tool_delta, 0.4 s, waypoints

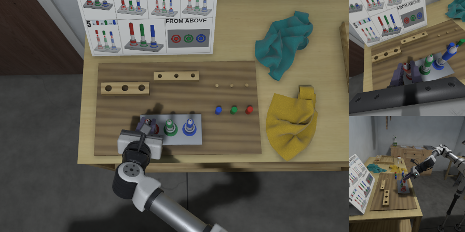R -94 857 178, 11 67 73, 99 -1 -15, 19. Base. Camera 1001, -2 97 23, 100 2 0

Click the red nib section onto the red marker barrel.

R496500504500500500481 B500500500
